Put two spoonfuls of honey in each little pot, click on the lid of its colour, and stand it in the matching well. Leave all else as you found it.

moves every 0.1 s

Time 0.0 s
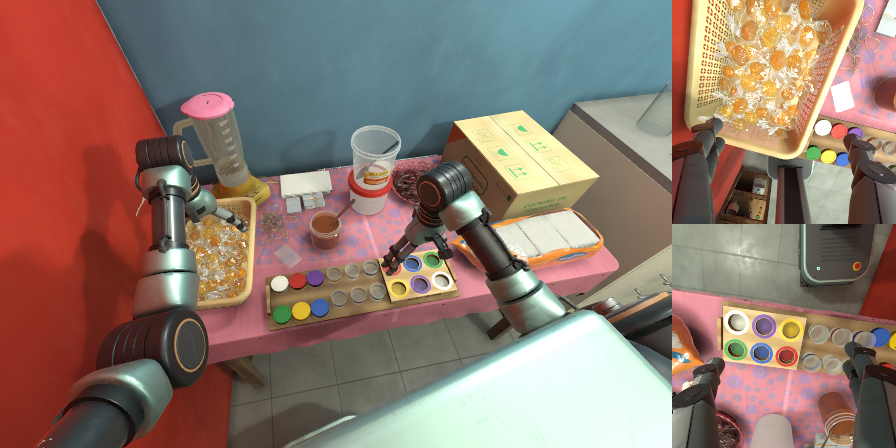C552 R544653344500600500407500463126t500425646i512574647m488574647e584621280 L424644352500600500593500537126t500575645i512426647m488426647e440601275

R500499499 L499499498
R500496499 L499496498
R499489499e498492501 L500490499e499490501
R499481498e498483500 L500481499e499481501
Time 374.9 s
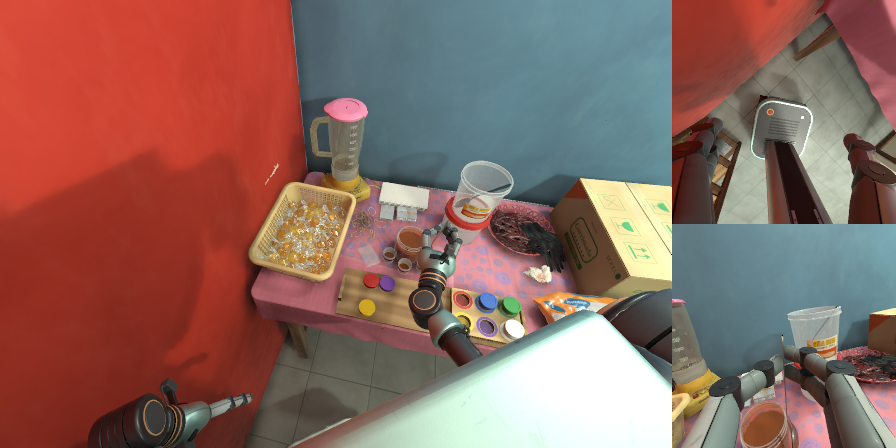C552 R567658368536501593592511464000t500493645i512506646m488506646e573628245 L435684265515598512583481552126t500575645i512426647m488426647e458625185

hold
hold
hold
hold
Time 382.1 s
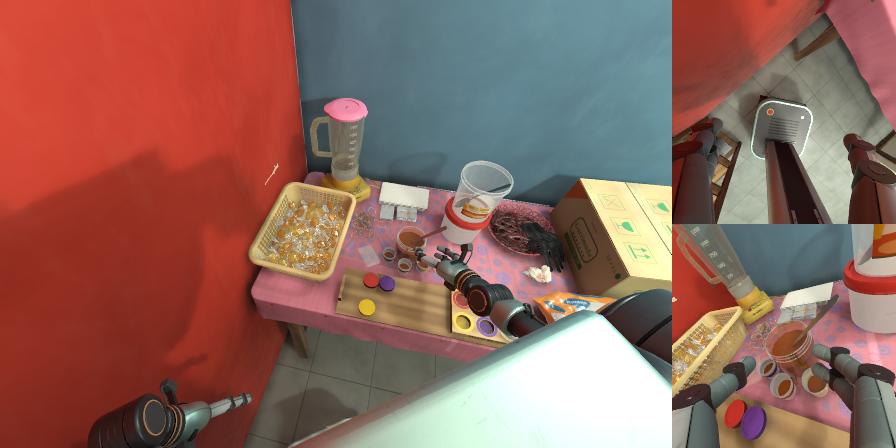C552 R563684367469548582593535514060t500461645i512538646m488538646e600615254 L435684265515598512583481552126t500575645i512426647m488426647e458625185

R488507490491484483500
R487509489490481479500
R487510489490479478500
R489511489490479478500
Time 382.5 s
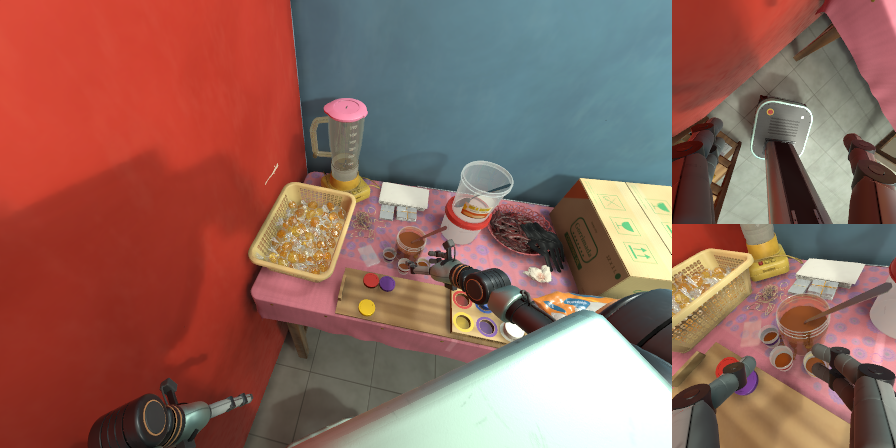C552 R558689362466568565592510537060t500461645i512538646m488538646e602614257 L435684265515598512583481552126t500575645i512426647m488426647e458625185

R491511491490479478500
R491510492490479478500
R491509494490479479500
R491508495489479479500
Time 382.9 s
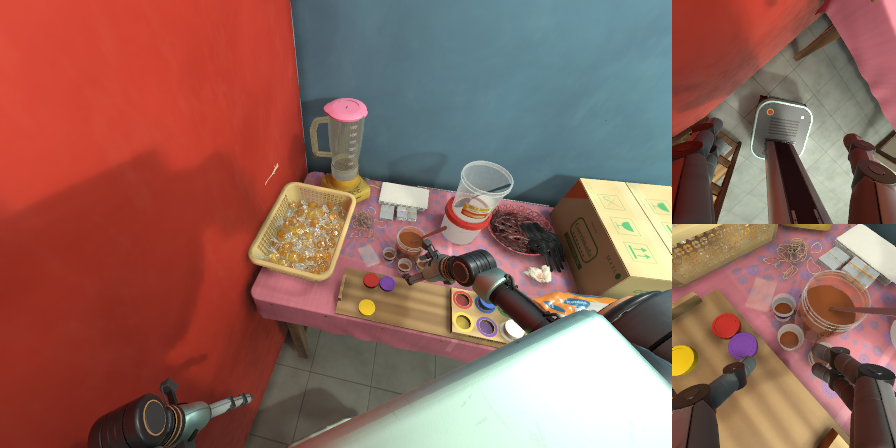C552 R555694359474586544576490564060t500461645i512538646m488538646e597617262 L435684265515598512583481552126t500575645i512426647m488426647e458625185

R490506496488479479500
R487502497487478481500
R484499497486477483500
R480494497485477484500
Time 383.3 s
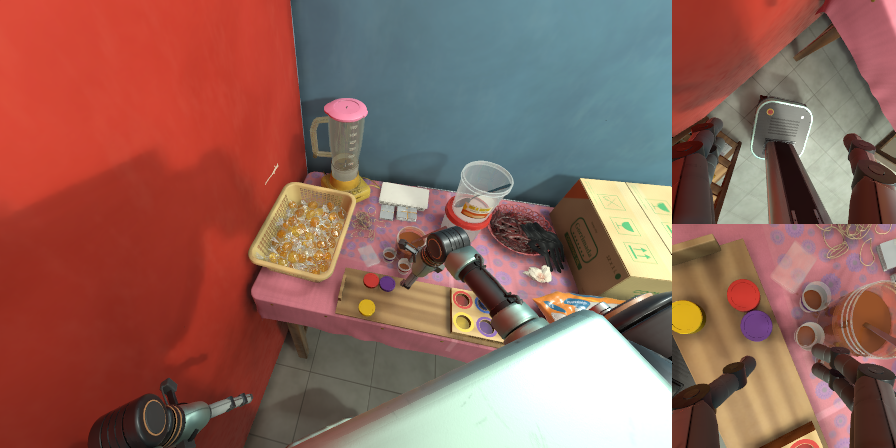C552 R551696358486596524552487584060t500461645i512538646m488538646e584624270 L435684265515598512583481552126t500575645i512426647m488426647e458625185

R476488496484477485500
R474492497486480489500
R474504498489486493500
R478513499493492496500
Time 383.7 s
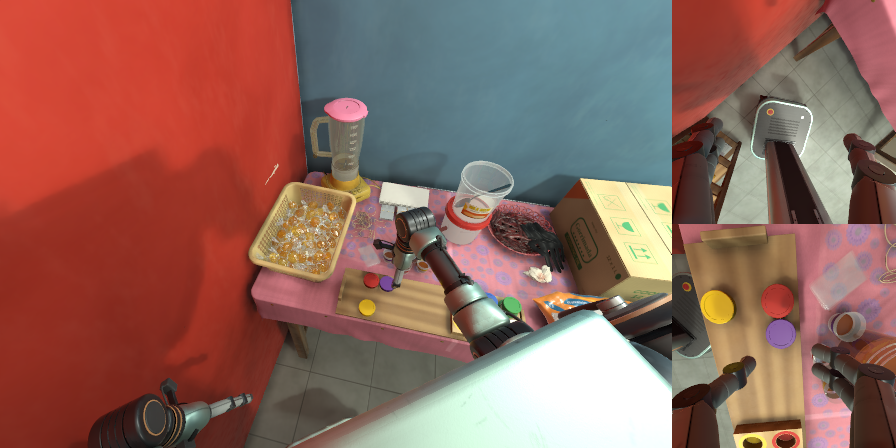C552 R540695356499600501524499597060t500460645i512538646m488538646e566627280 L435684265515598512583481552126t500575645i512426647m488426647e459625185

R485515500
R493511500500499499500
R498505499
hold
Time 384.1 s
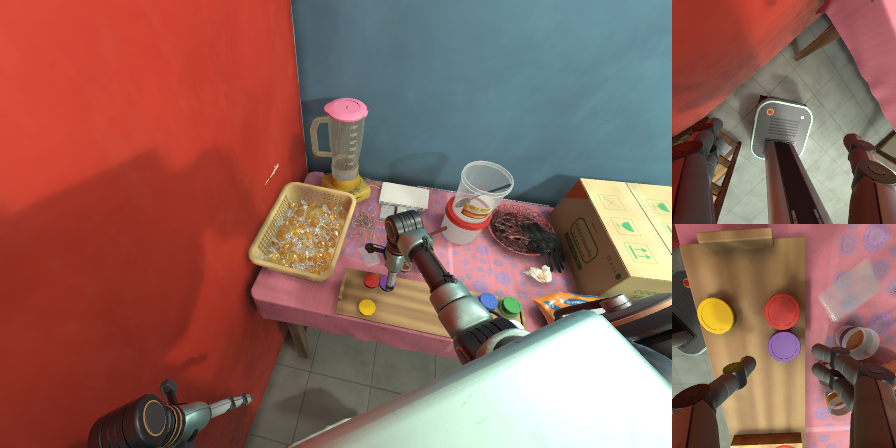C552 R537699357500600500522500598060t500460645i512538646m488538646e560628282 L435684265515598512583481552126t500575645i512426647m488426647e458625185

hold
hold
hold
hold
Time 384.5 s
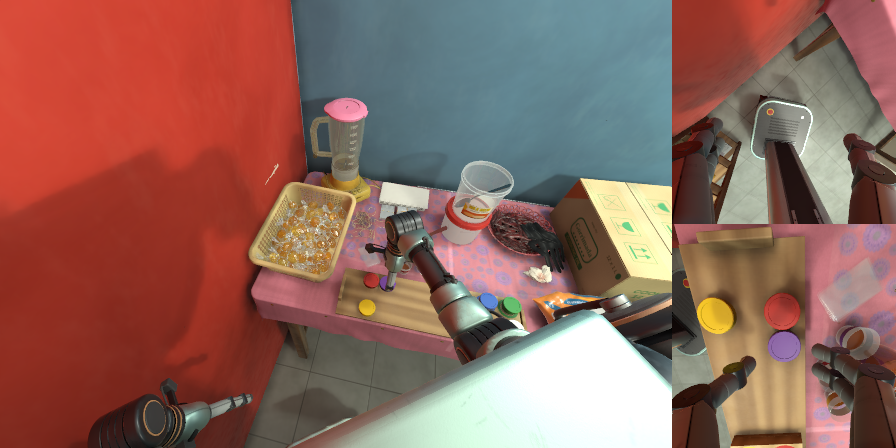C552 R537699357500600500522500598060t500461645i512538646m488538646e560628282 L435684265515598512583481552126t500575645i512426647m488426647e458625185

hold
R501499499
hold
hold
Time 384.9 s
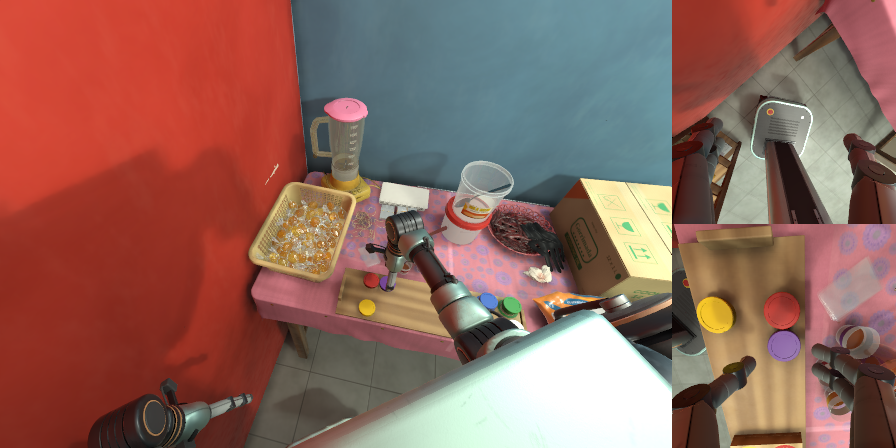C552 R537699357500600500522500598060t500460645i512538646m488538646e560628282 L435684265515598512583481552126t500575645i512426647m488426647e458625185

R500500499
R500504499
R500510499
R500518499
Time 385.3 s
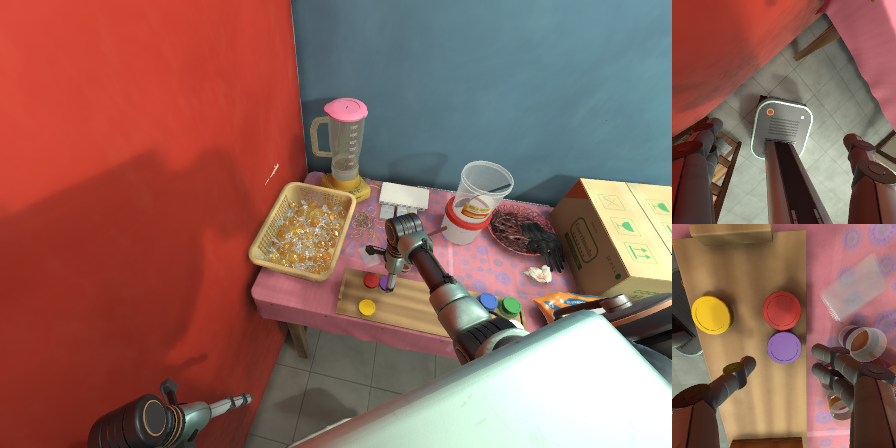C552 R537702357500600500522500597060t500461645i512538646m488538646e560628282 L435684265515598512583481552126t500575645i512426647m488426647e458625185

R500523498
R499519498
R499512499t500504500i500496500m500496500
R500506500t500505500i500495500m500495500
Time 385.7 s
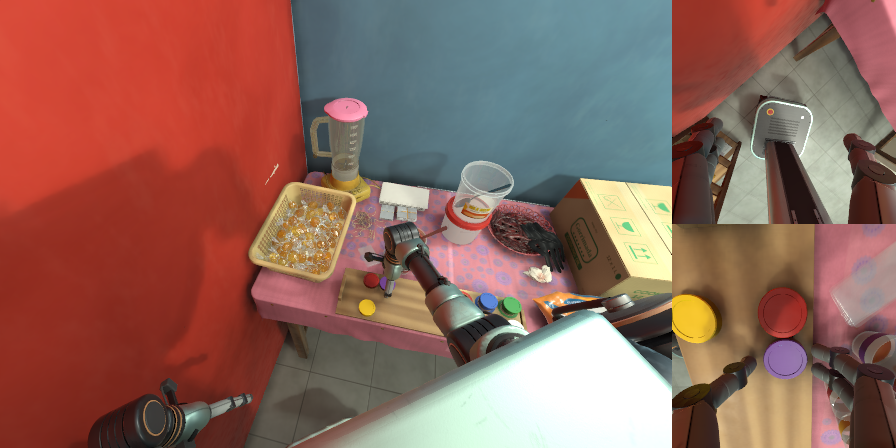C552 R537710356500600500522500597057t500462645i512536646m488537646e558627283 L435684265515598512583481552126t500575645i512426647m488426647e458625185

R501502499t500505500
R500500499t500505500i500495500m500495500
Rt500505500i500495500m500496500
Rt500505500i500500501m500496500
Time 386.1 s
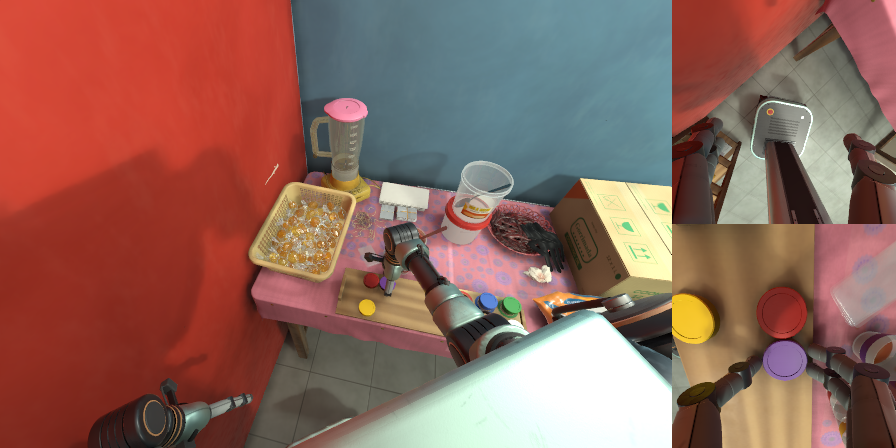C552 R537710356500600500522500597048t500467646i512534647m488532646e557627283 L435684265515598512583481552126t500575645i512426647m488426647e458625185

Rt500505500m500496500
Rt500505500m500496501
Rt500505499i500495499m500497500
Rt500515496i500486497m500489498
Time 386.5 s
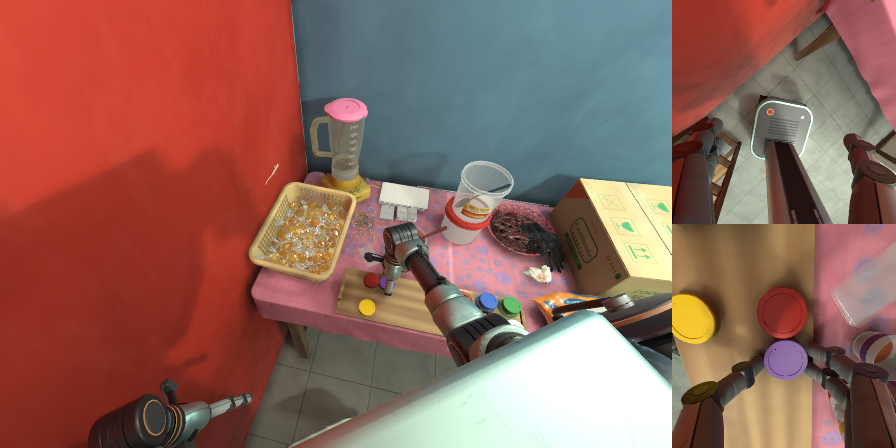C552 R537710357500600500522500597044t500470646i512534647m488530647e557627284 L435684265515598512583481552126t500575645i512426647m488426647e458625185

Rt500525490i500478494m500481494
Rt500527489i500476493m500477493
Rt500527489i500476493m500476493
hold
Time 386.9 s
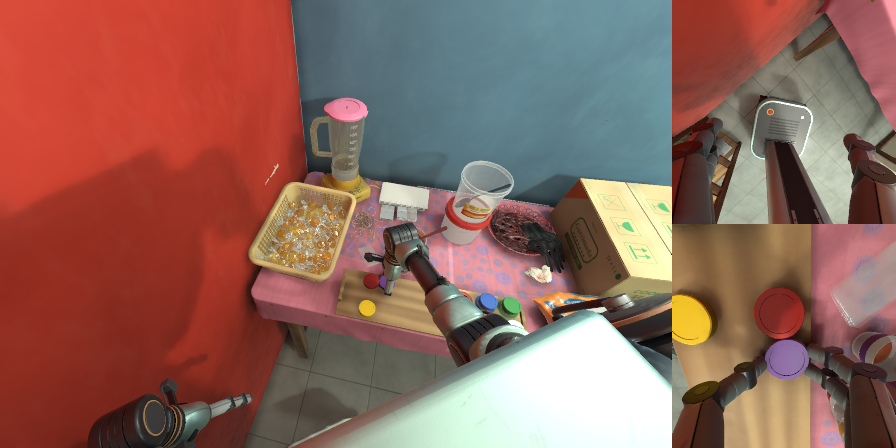C552 R537710356500600500522500597040t500474644i512532647m488529646e557627283 L435684265515598512583481552126t500575645i512426647m488426647e458625185

hold
hold
R500494499
R500486498
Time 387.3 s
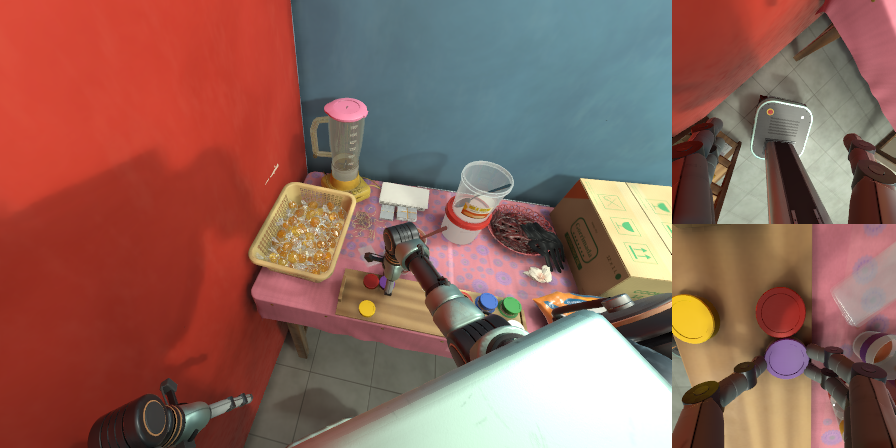C552 R537709356500600500522500597039t500473644i512531646m488529646e558627283 L435684265515598512583481552126t500575645i512426647m488426647e458625185

R500473500
R500464502500499500500
R500466514500493500500
R501476526500487500500
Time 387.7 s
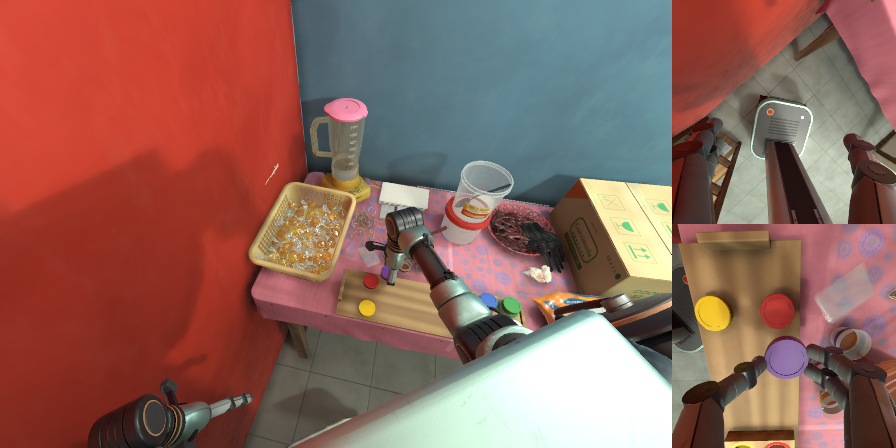C552 R537696360500600500516500599039t500473644i512531646m488529646e560627283 L435684265515598513583481552126t500575645i512426647m488426647e458625185

R500487539500481500500
R500496542499479500500
R502500539500481500500
R504501530500485500500
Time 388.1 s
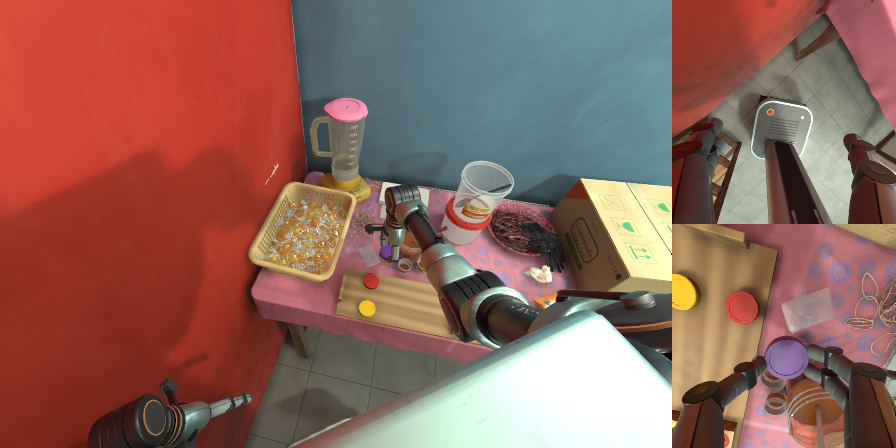C552 R538695376500600499488501599039t500473644i512531646m488529646e555620299 L435684264515598512583481552126t500575645i512426647m488426647e459625184

R508501519501491500500
R510501509501496500500
R508501503
hold
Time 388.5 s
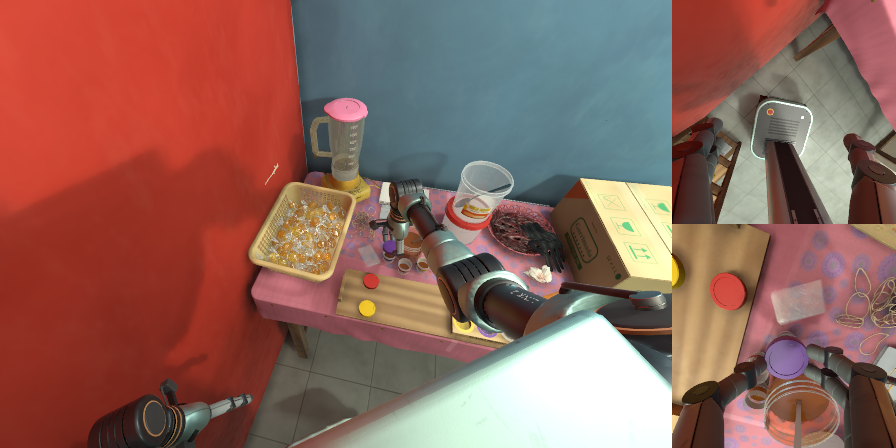C552 R541696381500600500482500598039t500473644i512531646m488529646e554615305 L435684264515598512583481552126t500575645i512426647m488426647e458625184

hold
R499499499
hold
hold
